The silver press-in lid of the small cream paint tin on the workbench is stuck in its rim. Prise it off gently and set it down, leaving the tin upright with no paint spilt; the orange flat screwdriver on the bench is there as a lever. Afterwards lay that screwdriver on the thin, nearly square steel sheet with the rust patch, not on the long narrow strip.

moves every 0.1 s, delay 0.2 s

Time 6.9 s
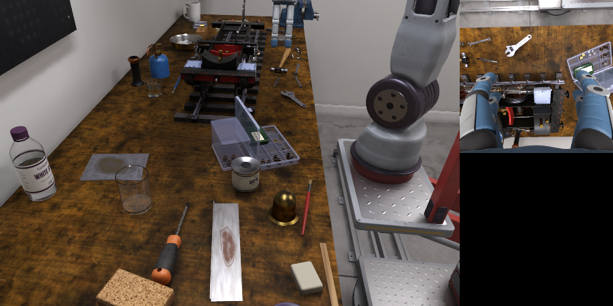C535 R537579508500600500487500401126t518426647i518574647m482574647r482426647e599489443

hold
R498503490501503501500t500504500i500496500m500496500r500504500
R494507474502509502500t500507500i500493500m500493500r500507500
R490510458502514503500t500510500i500491500m500491500r500509500
R488512449503517504500t500510500i500490500m500490500r500510500
R487513444503518504500t500508500i500490500m500490500r500510500
R487514443503518504500t500506500i500490500m500490500r500511500
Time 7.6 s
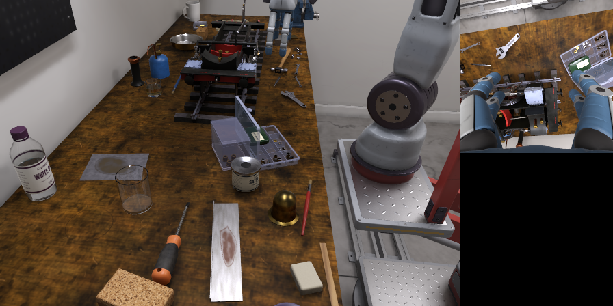C535 R533583490496600505466503406107t518439647i518561647m482561647r482439647e606489437

R486515444503518505500t500505500i500490500m500490500r500510500
R487514443503518505500t500506500i500496500m500496500r500504500
R487514443502519505500t500507500i500496500m500496500r500504500
R486514443502519504500t500501500i500491500m500491500r500509500
R486515443502518504500t500516500i500468496m500468496r500532496
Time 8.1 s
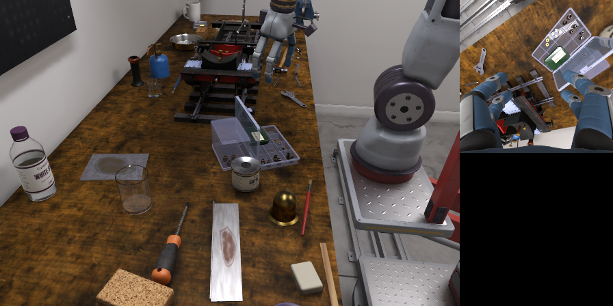C535 R526590464492599513440505420088t518448647i518552647m482552647r482448647e616490438

R486515443503518504500t500499500i500500499m500500499r500499500
R486515443503519505500t500499499
R485515443502519505500r500484501
R486515443502518504500i500507500m500507500
R486515443502518504500
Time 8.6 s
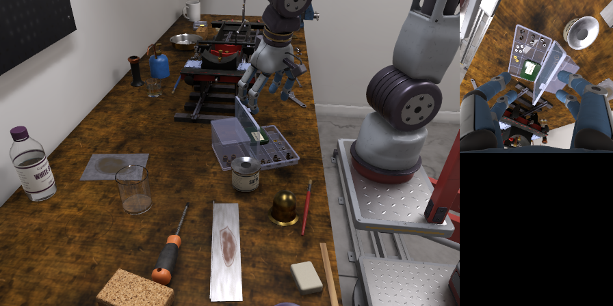C535 R519597435490597522417504445080t518450647i518547646m482547646r482452647e604489442

R486515445503518504500
R488516450502517504500
R490518463501512503500
R495518481500506502500
R498515494500502500500
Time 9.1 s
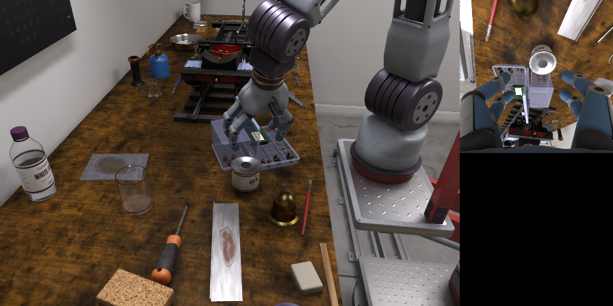C535 R513606410491595530404500471083t518450646i518549646m482549646r482451647e584491431

R500511498
R500506500
hold
hold
hold
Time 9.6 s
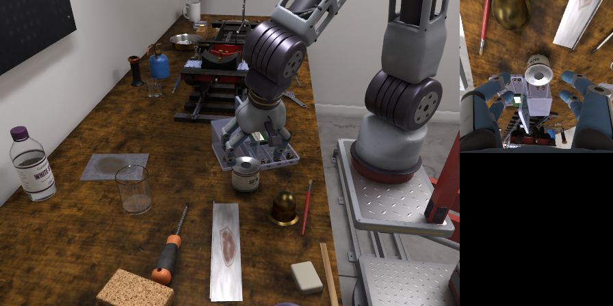C535 R512610408492595530404500473083t518450646i518549646m482549646r482451647e580492428

R497515502
R494530505
R493539508
R495536509
R497530508
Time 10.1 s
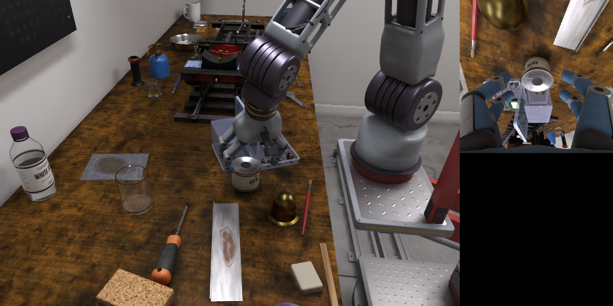C535 R510620410492595530404501473083t518450646i518549646m482549646r482451647e573494425

R498520506
R499512504
R499507502
R500503501
hold
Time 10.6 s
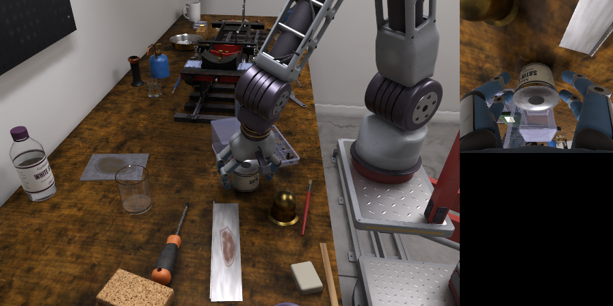C535 R509630413492595530404500473083t518450646i518549646m482549646r482451647e566497422

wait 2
Rt500505500i500496500m500496500r500502499
Rt500509500i500493500m500493500r500506499
Rt500511500i500490500m500490500r500509499
Rt500510500i500489500m500489500r500510500
Rt500509500i500488500m500488500r500511500
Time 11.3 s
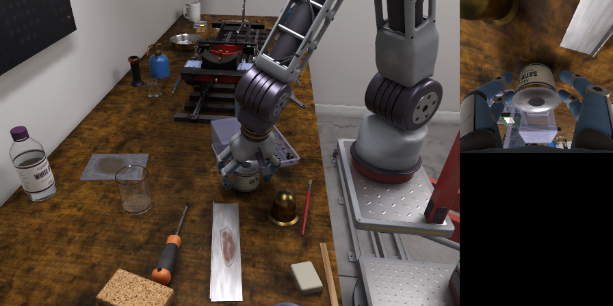C535 R509631413492595530404500473068t518459646i518543646m482543646r482456646e566497422

Rt500509500i500488500m500488500r500511500
Rt500509500i500490500m500490500r500512500
Rt500503499i500496499m500496499r500503499
Rt500508498i500489497m500488497r500510498
Rt500513496i500481494m500480494r500518495
Ri500481495
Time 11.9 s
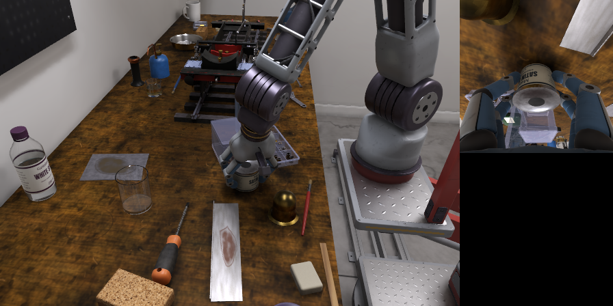C535 R509631413492595530404500473049t519467646i518532646m482533647r482467646e566497422

hold
Ri500483496m500482496
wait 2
R500483500
R499464500
R495450500500499501500
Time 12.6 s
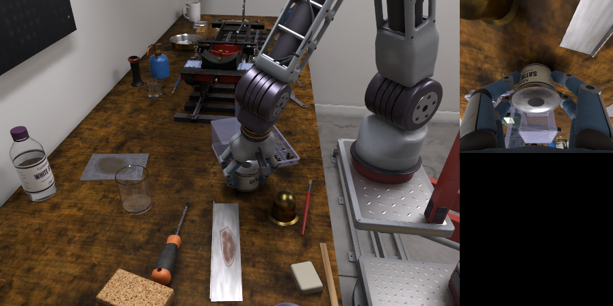C535 R509629413492595530404501473047t519468646i518531646m482531646r482468646e567496423

R487448501500497500500
R473455502500493500500
R459467502500490500500
R448482503501487500500
R443492503501485500500
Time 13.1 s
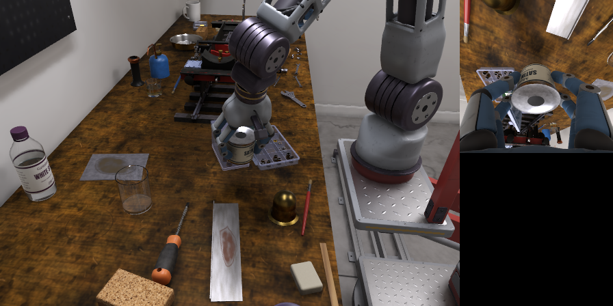C535 R499606413489595528407500464046t519469646i518531646m482531646r482468646e576493429

R441499504501485500500
R442499504500485501500
R442500507500484501500
R443500510500484501500
R444500514500484501500
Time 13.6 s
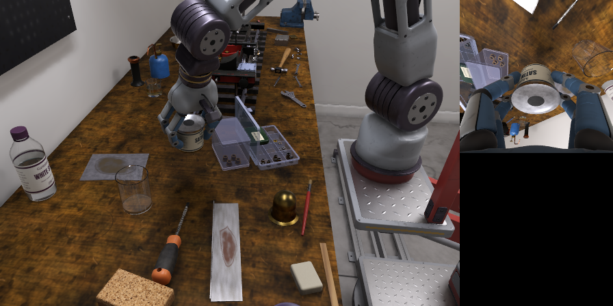C535 R469604416482595525420500440046t519469646i518531646m482531646r482468646e559499427

R445499517500484501500
R446499522500483501500
R448500526500483500500
R451500531500484500500
R453500534500484501500
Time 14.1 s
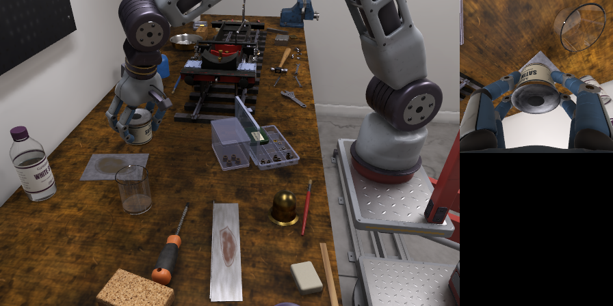C535 R443604424476595519438500422046t519469646i518531646m482531646r482468646e541508430

R455499538500484501500
R457499540501484501500
R458499542501485501500
R460499542500485501500
R460500543500485500500
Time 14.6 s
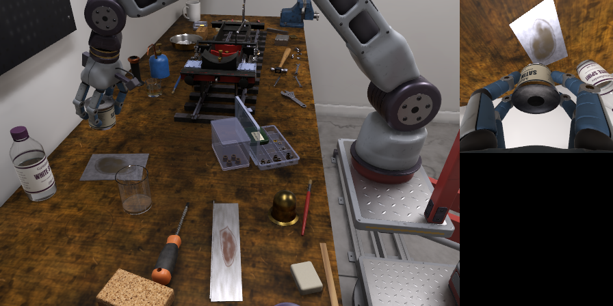C535 R417604445471595511465500406046t519469646i518531646m482531646r482468646e526520440

R461504541500485500500
R469520532500488501500
R479537520500493501500
R487545509501497501500
R490545503
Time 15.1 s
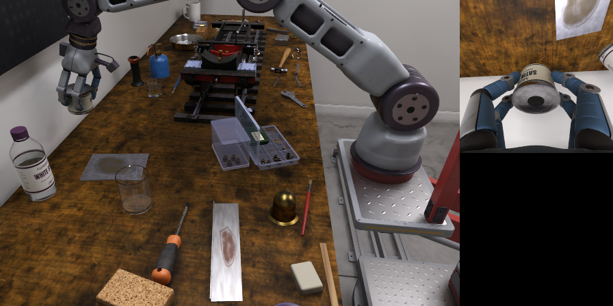C535 R400611463470595504486500401046t519469646i518531646m482531646r482468646e512538451

R493535501
R494524501
R496513501t499512497i501483496m501483496r501517496
R498507500i501483496m501483496r501517496
R500503500i501483496m501483496r501517496
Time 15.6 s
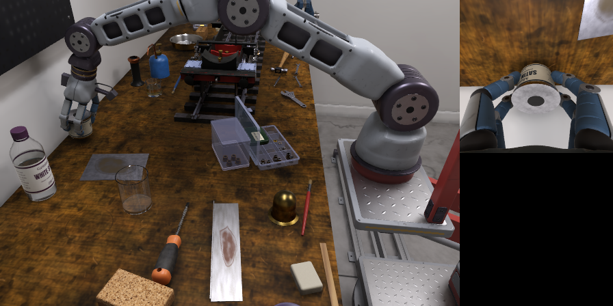C535 R396628464469595504487500401046t519469646i518531646m482531646r482468646e507547451

Ri501483496m501483496r501517496
Ri501483496m501483496r501517496
Ri501483496m501483496r501517496
Ri501483496m501483496r501517496
R499499500499500497500i502483496m502483496r502517496
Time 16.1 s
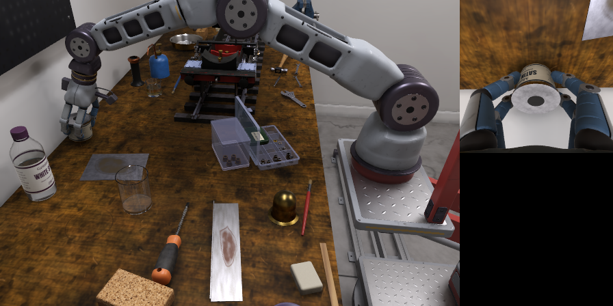C535 R396629464469595504487500401046t519469646i518531646m482531646r482468646e507548451

R499499500499500495500i502483496m502483496r502517496
R500501500499500495500i502483496m502483496r502517496
R500500500500500496500i502483496m502483496r502517496
R500500500i502483496m502483496r502517496
Ri502483496m502483496r502517496
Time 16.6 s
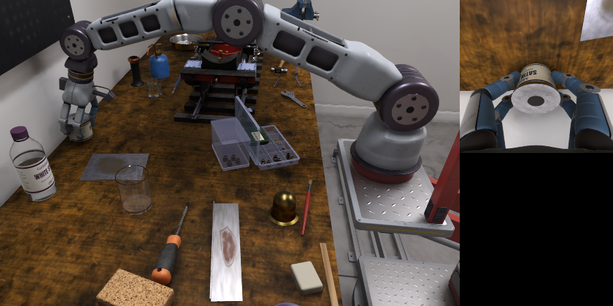C535 R396629464476597503487500401046t519469646i518531646m482531646r482468646e504553452

Ri502483496m502483496r502517496
Ri502483496m502483496r502517496
R500500500i502483496m502483496r502517496
R500501500i502483496m502483496r502517496
R500503500i502483496m502483496r502517496
R500504500i502483496m502483496r502517496
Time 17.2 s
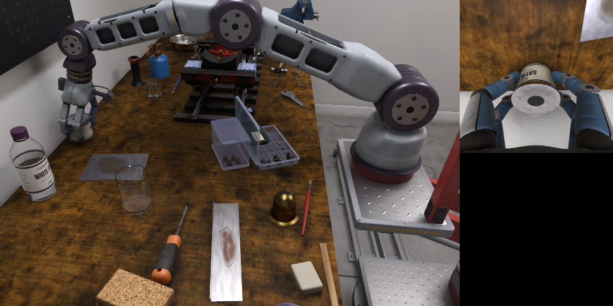C535 R396629464476597503487500401046t519469646i518531646m482531646r482468646e504554452

R500504500i502483496m502483496r502517496
R500504500i502483496m502483496r502517496
R500504500i502483496m502483496r502517496
R500499500i502483496m502483496r502517496
R500499500i502483496m502483496r502517496
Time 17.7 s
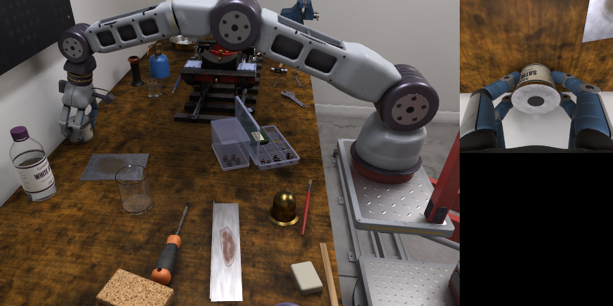C535 R396631464476597504487500401046t519469646i518531646m482531646r482468646e503555452

Ri502483496m502483496r502517496
Ri502483496m502483496r502517496
Ri502483496m502483496r502517496
Ri502483496m502483496r502517496
R500500500t499511498i502485497m502484497r502516497
Rt499505499i501493499m501493499r501507499
Rt500499500i500499500m500499500r500499500
Ri500501500m500501500
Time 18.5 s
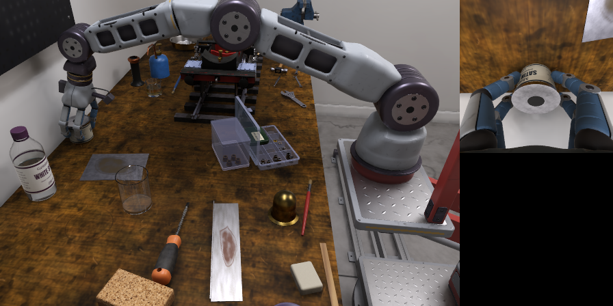C535 R396631464476597503487500401047t519468646i518531646m482531646r482468646e503555452

hold
Rt500499500i500501500m500501500r500500499
Rt500498500i500502500m500501500r500499500
Rt500494500i500507500m500506500r500495500
Rt499490500i500511500m500511500r500490501
Ri500510500m500510500r500490500
Rr500495500
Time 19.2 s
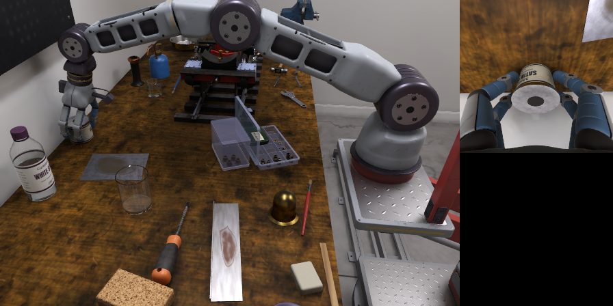C535 R396631464476597503487500401062t519461646i518538646m482538647r482461646e503555452

hold
hold
hold
R504485500
R508468498
R513454493499502500500
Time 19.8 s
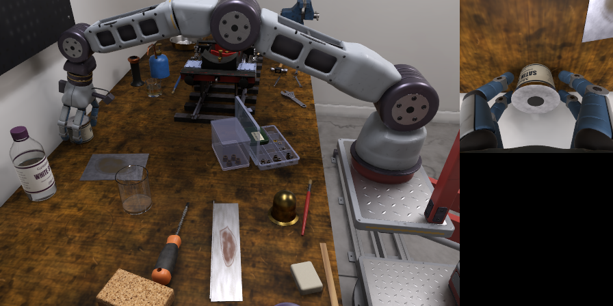C535 R396629464476597503487500401072t518456646i518544646m482544646r482456646e504553452

R516455487499505499500
R523460476499509499500
R527471466498514499500
R529483460498517498500
R529493457497518497500
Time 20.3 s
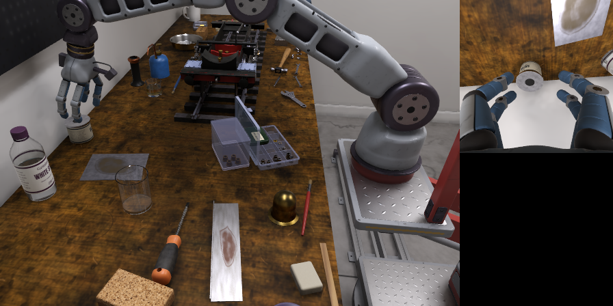C535 R406608455477597505475499403072t518456646i518544646m482544646r482456646e514535446

R529499456497518497500
R528499456497519498500
R528500456497519498500
R528500456497519498500
R529500456497518498500
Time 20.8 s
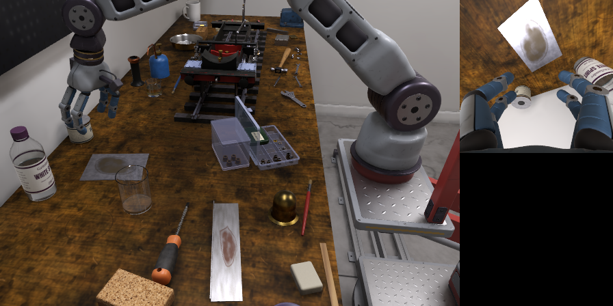C535 R421607432482598507444496417072t518456646i518544646m482544646r482456646e523523435

R528500456497518498500
R528500456497519497500
R528501456497519497500
R529500456497519498500
R529499456497519498500
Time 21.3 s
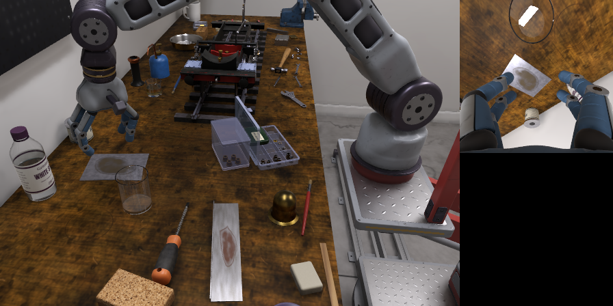C535 R437607407489599507418495443072t518456646i518544646m482544646r482456646e531517425

R528500456497519498500
R528500456497518498500
R528500456497518498500
R529501456497519497500
R529500457497519497500
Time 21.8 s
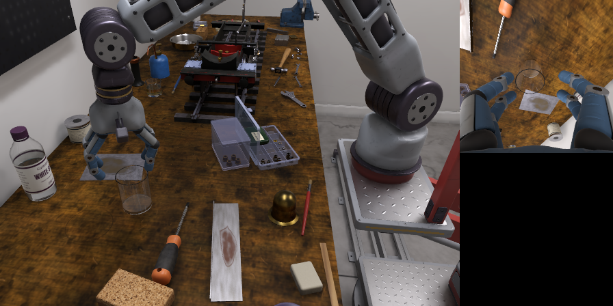C535 R452607384494600505404495474072t518456646i518544646m482544646r482456646e538514416

R528500457497518498500
R528500456497518498500
R528502457497518498500
R524510463497516498500
R519519471498513498500
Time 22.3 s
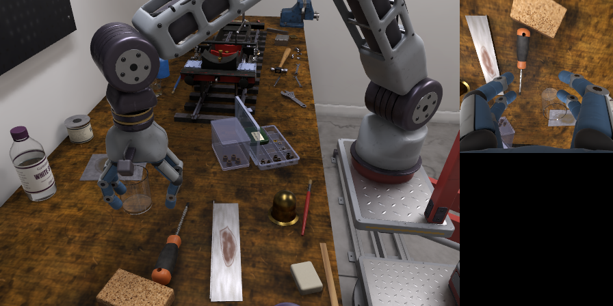C535 R465607364498600502400498504072t518456646i518544646m482544646r482456646e543513407

R510522483499508499500
R505518493
R501513500
R500508500
R499503500
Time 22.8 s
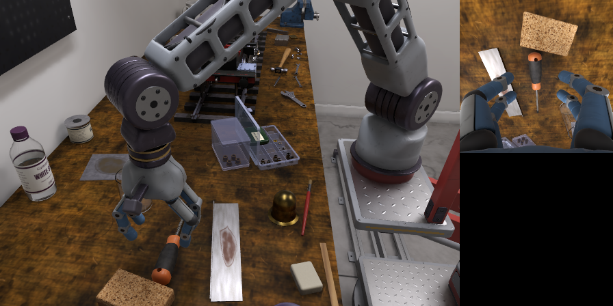C535 R471616356500600501401500516072t518456646i518544646m482544646r482456646e543515403

hold
hold
R501514502499499500500t500502500i500498500m500498500r500502500
R501527504t500506500i500494500m500495500r500506500
R501534504500499500500t500509500i500491500m500491500r500509500
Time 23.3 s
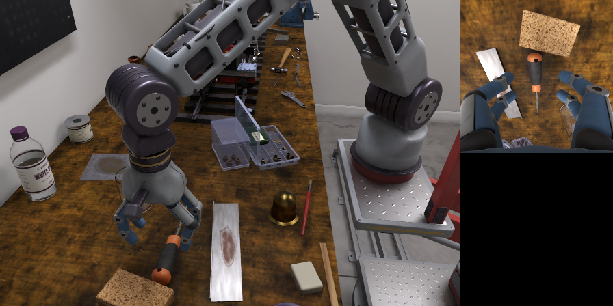C535 R471618356500600500401500516072t518456646i518544646m482544646r482456646e542516402

R500531502t500510500i500489500m500489500r500511500
R500526501t500503500i500495500m500494500r500506500
R500518500i500500501m500499500r500500501
R501511500t500502500i500499500m500499500r500501500
R500507500t500504500i500494499m500494499r500506499
